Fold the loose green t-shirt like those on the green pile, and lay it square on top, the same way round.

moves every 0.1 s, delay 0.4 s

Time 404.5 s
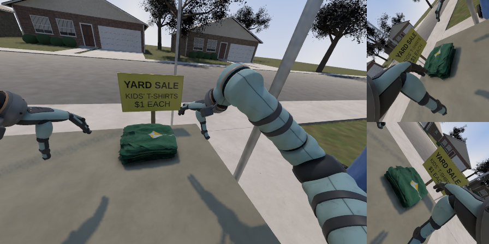C530 R515562340495600508443491581080t512469589i518610589m503611591e590562303 L436565314505599509465511407081t512510603i518411604m503411606e385538228 E481513

R501499498500499500500
hold
hold
hold
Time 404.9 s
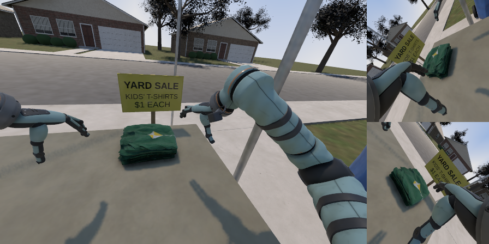C530 R517562336495600508440490579080t512469589i518610589m503611591e593563302 L436565311504599509461510408081t512510603i518411604m503411606e384537226 E481513

hold
hold
hold
hold
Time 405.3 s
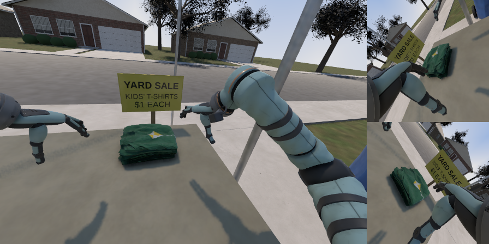C530 R517563336495600508439490579080t512469589i518610589m503611591e594563301 L436565311504600509461510408081t512510603i518411604m503411606e384537226 E481513

hold
hold
hold
hold
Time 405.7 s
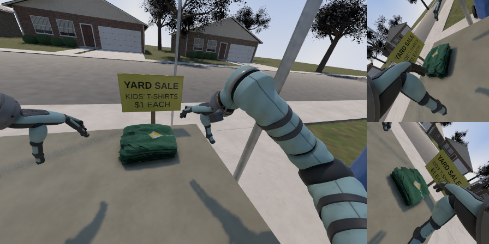C530 R517563336495600508439490579080t512469589i518610589m503611591e594563301 L436565311504600509461510408081t512510603i518411604m503411606e384537226 E481513

hold
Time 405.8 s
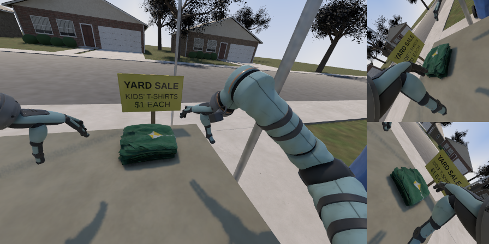C530 R517563336495600508439490579080t512469589i518610589m503611591e594563301 L436565311504600509461510408081t512510603i518411604m503411606e384537226 E481513

hold
hold
hold
hold
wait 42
done
